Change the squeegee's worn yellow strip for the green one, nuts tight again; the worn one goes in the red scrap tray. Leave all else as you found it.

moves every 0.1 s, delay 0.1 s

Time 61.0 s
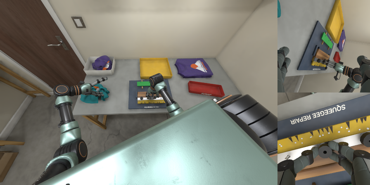C557 R529672348500600500400500497016t500483645i512516646m488517646e565627277 L437635349570550551541414530126t500575645i512426647m488426647e429619247

R499499500500443500500
R499498500500442500500
R499498500500443500500
R499499500500443500500
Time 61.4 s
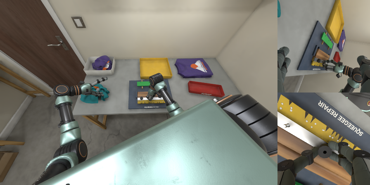C557 R529672348500600500429500430016t500483645i512516647m488517646e564627278 L437635349570550551541414530126t500575645i512426647m488426647e429619247

R499499499500442500500t500510496i500492497m500494498
R499499499500442500500t500503499i500497499m500498499
R499499499500444500500t500499500i500501500m500501500
R499499499500465500500t500498500i500502500m500502500
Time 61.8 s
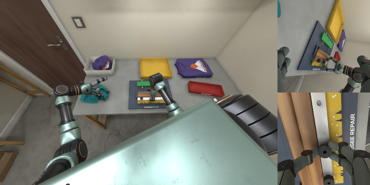C557 R529672348500600500515500401018t500482645i512518647m488517646e564627278 L437635349570550551541414530126t500575645i512426647m488426647e429619247

R500499499500489500500t500497500i500503500m500503500
R501499499501519500500t500496500i500504500m500504500
R501499499501543500500t500496500i500505500m500505500
R501499499500554500500i500503500m500503500
